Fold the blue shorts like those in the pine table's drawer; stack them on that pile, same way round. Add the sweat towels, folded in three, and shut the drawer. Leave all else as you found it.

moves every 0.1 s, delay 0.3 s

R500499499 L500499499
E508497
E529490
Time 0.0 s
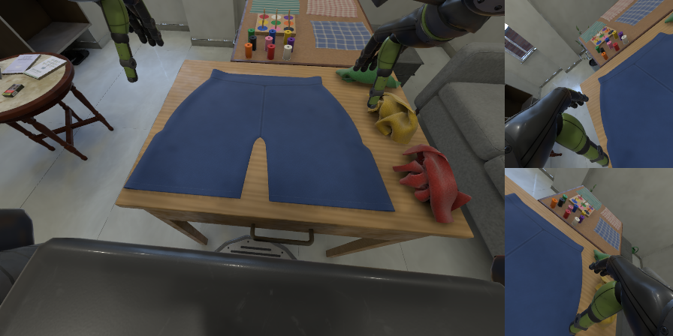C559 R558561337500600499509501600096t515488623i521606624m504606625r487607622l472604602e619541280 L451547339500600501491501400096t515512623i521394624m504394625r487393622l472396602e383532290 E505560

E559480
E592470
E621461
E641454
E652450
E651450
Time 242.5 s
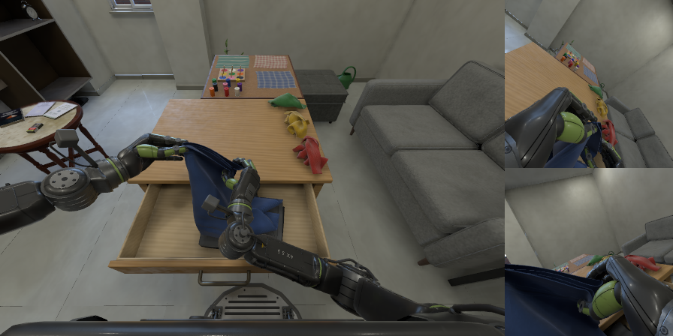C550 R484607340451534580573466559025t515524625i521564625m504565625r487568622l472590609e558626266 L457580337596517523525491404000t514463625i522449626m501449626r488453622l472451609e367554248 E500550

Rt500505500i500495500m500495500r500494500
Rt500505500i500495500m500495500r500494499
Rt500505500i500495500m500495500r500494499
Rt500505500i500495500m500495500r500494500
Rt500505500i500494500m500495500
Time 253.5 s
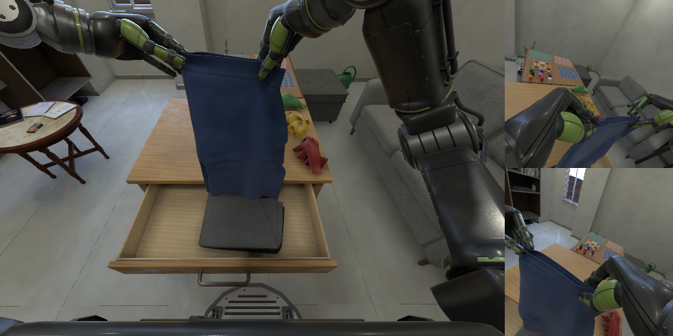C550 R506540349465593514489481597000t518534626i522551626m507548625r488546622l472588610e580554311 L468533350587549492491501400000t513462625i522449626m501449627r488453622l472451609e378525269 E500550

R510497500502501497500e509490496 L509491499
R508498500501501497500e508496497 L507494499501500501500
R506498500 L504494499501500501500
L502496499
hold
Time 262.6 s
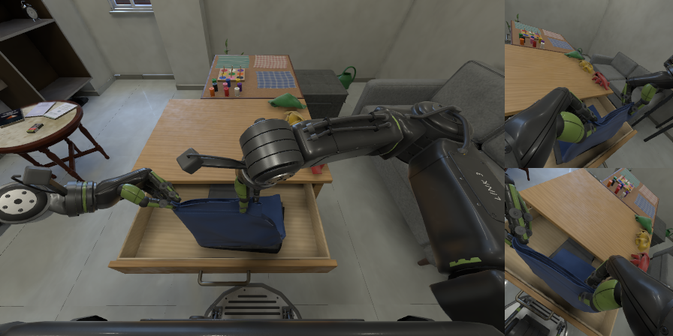C550 R494597302492596472489527596000t518534626i522551626m507548625r488546622l472588610e574554314 L456593302581553476474496404000t513462625i522449626m501449627r488453622l472451609e367558229 E500550

R501509515 L500509514496498502500
R501508518500501500500 L500509517496497502500
R501508519 L500509518496496502500
R501508518500501500500 L500509518497496502500
R501509516 L500509517497497502500
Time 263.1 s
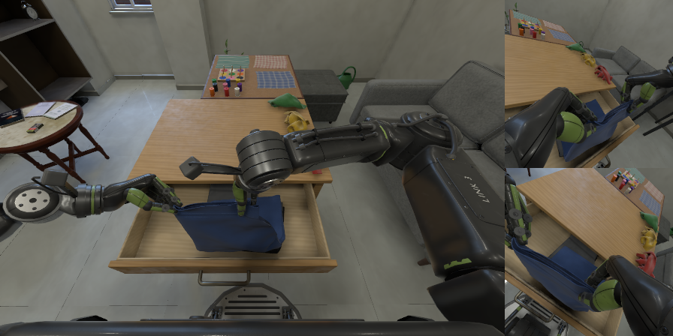C550 R493602308493595471490528595000t518534626i522551626m507548625r488546622l472588610e575557313 L455598307580553474476489404000t513462624i522449626m501449627r488453622l472451609e366555236 E500550

R501509515500501500500e502503499 L500509514497498502500
R501509514e503503499 L500510514498498502500
R502509514500501501500e502502499 L500510514498498502500e502499518
R502510513499501500500e502505499 L500511513498498502500e502504515
R501510513499502500500e500505500 L500511513498498502500
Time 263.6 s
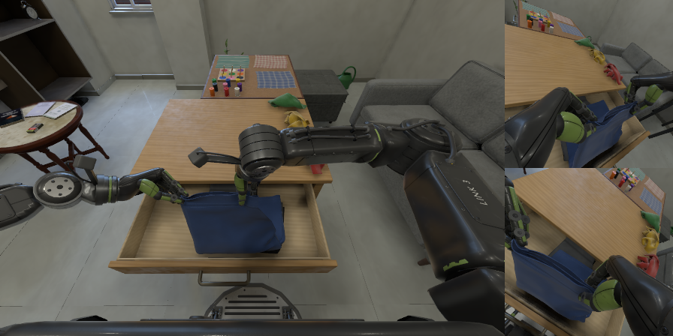C550 R493607316492595471491528595000t518534626i522551626m507548625r488546622l472588610e576560312 L455604315580554475481484403000t513462624i522449626m501449627r488453622l472451609e367552247 E500550

R501510512e500506499 L500510513498499502500
R501511512499501500500 L500511513498499501500
R501511513 L500511513498498501500
R501511513499501500500 L500512513498498502500
R501511512 L500511512498499502500
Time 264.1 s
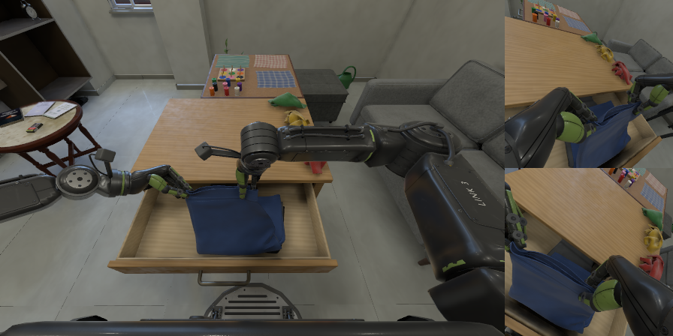C550 R493613323492595470493530595000t518534626i522551626m507548625r488546622l472588610e577562312 L455610323580555475484479404000t512462624i522449626m501449627r488453622l472451609e369552257 E500550

R501511512 L500511512498499502500
R501511512499501500500 L500512512
R502511512 L500512513499499502500
R502512512 L500512512498499502500
R501513512499500500500 L500512512498499502500
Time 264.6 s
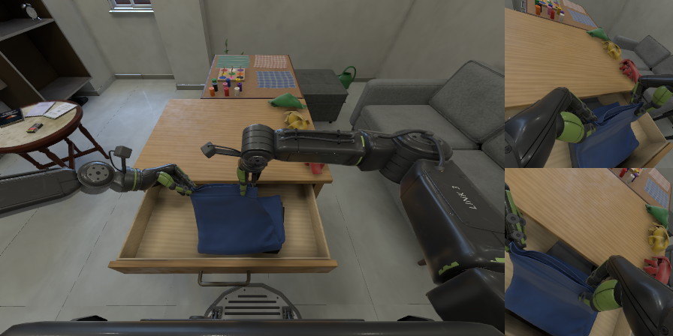C550 R493620330492594468494531595000t518534626i522551626m507548625r488546622l472588610e576566312 L455617330579556474487475404000t512462624i522449626m501449627r488453622l472451609e371554265 E500550

R501513512 L500512511499500502500
R501513512499501500500 L500512511499500502500
R501512512 L500513512499499502500
R501512512 L500513512498499503500
R501512512 L500512512
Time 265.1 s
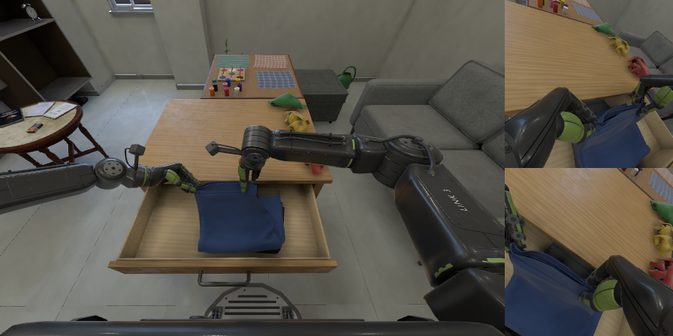C550 R493628338491594466495534594000t518534626i522551626m507548625r488546622l472588610e574569311 L455625338578557473488472405000t512462624i522449626m501449627r488453622l472451609e375556272 E500550

R502512512499501500500 L500512512499500502500
R501512512e494502501 L499512512499500503500
R501511513 L499511512498499503500
R502509512501501501500 L500510511
R502508510 L500508510499500502500
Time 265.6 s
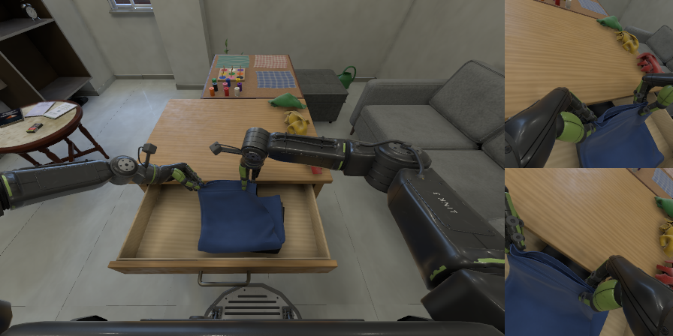C550 R493634344491593465496535594000t518534626i522551626m507548625r488546622l472588610e571572311 L455632344576559472490469406000t512461624i522449626m501448627r488453622l472451609e379560279 E500550

R501506507 L500506507
R501504505 L499503505
L499501502500500501500
hold
hold
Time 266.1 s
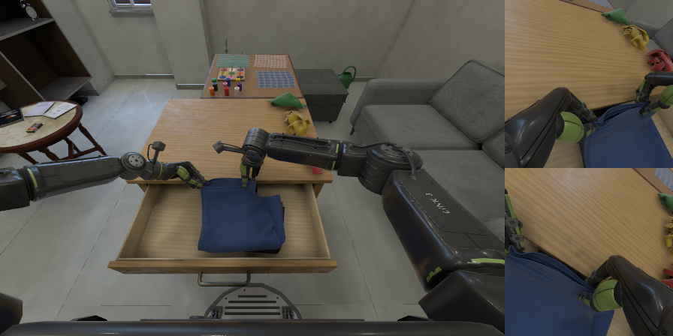C550 R493639349490593465497535594000t518534626i522551626m507548625r488546622l472588610e569574311 L455637349574560471491466406000t512461624i522449626m501448627r488453622l472451609e382562283 E500550

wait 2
Rt502537482i497481491m498491495r500503500l500499500 L500499498t507468484i497520491m504511494r500498500l500498500
Rt500519491i499496497m497503498r499509501l500495501 Lt505486494i499504498m503500497r500493500l499493501
Rt498497498i499513500m497516500r498519501l501489501 Lt503508499i499487500m501490497r499483500l499482501
Rt497488499i499518499m498519500r500520500l501488499 Lt503516500i499481500m501487499r500482500l500481500
Rt497484500i499517499m499518500r499514499 Lt503518500i499481498m501486498l501488499
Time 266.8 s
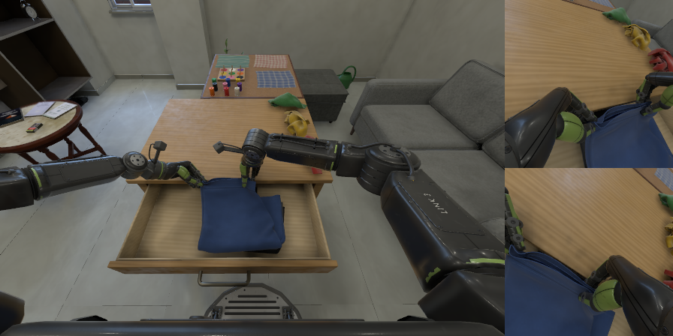C550 R493640350490593465497534594001t518534626i522551626m506549625r488548622l472586610e569574311 L455637350574561471491466406000t512461624i522449626m502447628r488452622l472450609e383562284 E500550

Rt499489500i500510499m500509500r500507499l500498498 Lt501511501m501490500r500488501l501492499
Rt500497500i500502500m500503500r501503500l499502499 Lt500503501i500497500r500488501l500494500
Rm500499500r501502500l499501499 Lm500499501r500487501l500492500
Lt500499500r499484502l500491500
Lr498482502l500491499
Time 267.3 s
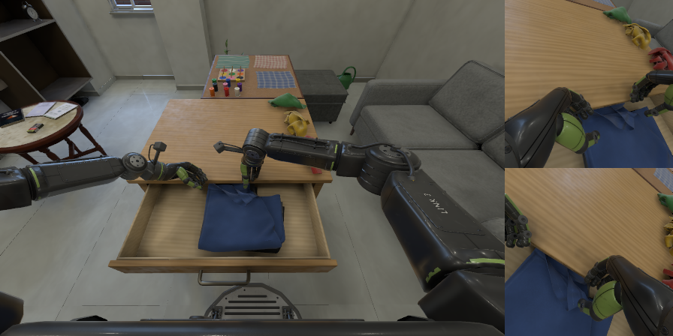C550 R493639351490593466497534594034t515522624i521572625m504571625r486569621l473572610e569574312 L455637350574561471492466406034t515478624i521428625m504430625r488441620l473434609e382562285 E500550

Lr498480502l500490499
Lr498478502l500490499
Lr497478502
Lr497478502
Lr497477502
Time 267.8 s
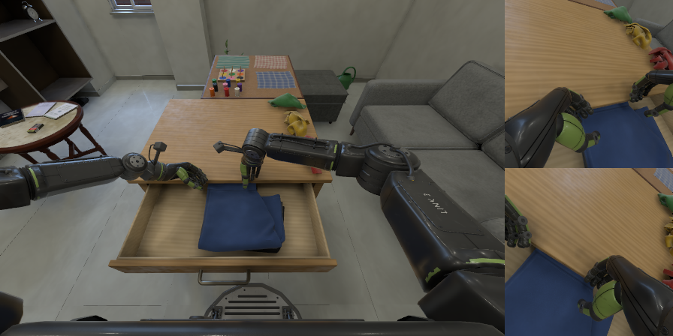C550 R493639351490593466497534594033t515523624i521570625m504570625r487571622l472573609e569574312 L455637349574561472493465407033t515477624i521430625m504429626r489436619l473428609e382561285 E500550

Lr497477502
R501498502 L498500508r496475502
R501494502 L496499507r496475502l500495500
R501487502 L491496506r496475501l500496500
R502481501 L484493506l500497500e495498493
R504478501 L479490506r496478500l500499500
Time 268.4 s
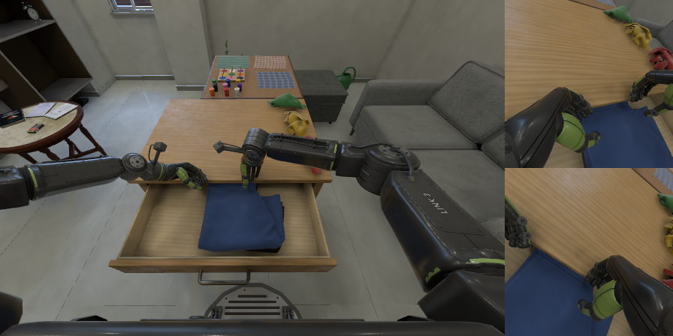C550 R493638351490593466497534594033t515523624i521570625m504570625r487571622l472573609e569573313 L455636349574561472493465407032t515477624i521430625m504429626r488431621l473424609e382561285 E500550

R505477500 L479490501l500503500
R506480499 L479487500r497488500l500505500
R505485498 L481486499r499496500
R502490494501500500500 L486487496502502501500r502513500
R498493488504500500500 L489487492504503503500r503518500
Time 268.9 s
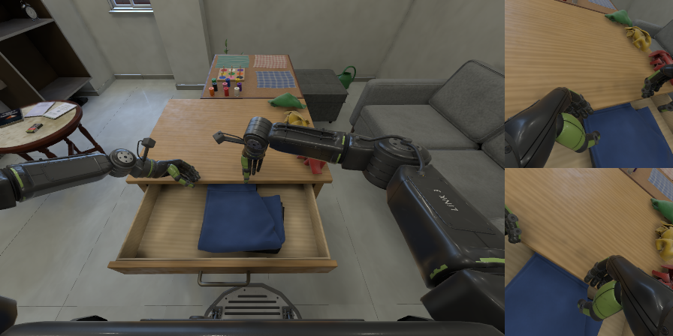C550 R495628350490593466497534594033t515523624i521570625m504570625r487571622l472573609e572568312 L446632350574561472492466406033t515477624i521430625m504430626r485411622l473424609e379559278 E500550

R496495483507500500500 L491486487507505505500
R494495477509500500500 L492486483510507507500r502508499
R493496473510499500500e502498500 L493487480512508509500
R492498471510499500500e498498501 L493488480512507509500
R491498472510499500500 L493489481511506508500r500501500
